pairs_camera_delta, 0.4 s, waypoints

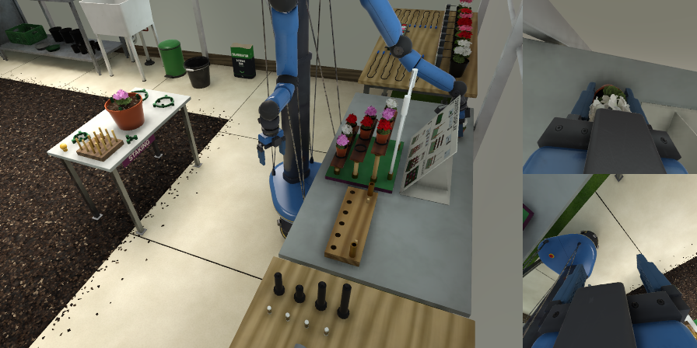R 46 -74 1489, 8 75 66, -80 44 -40, 94. L 965 -210 1729, 34 78 52, -41 62 -67, 52. Base. Camera 1097, -8 -75 -66

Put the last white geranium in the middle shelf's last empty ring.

R: position x=+0 y=+0 z=+0 | L: position x=-64 y=-104 z=-39 rotation rx=+2.1 ry=+20.7 rz=+18.0 grip=-4 | base forward=+0 left=+0 turn_left=+0.0
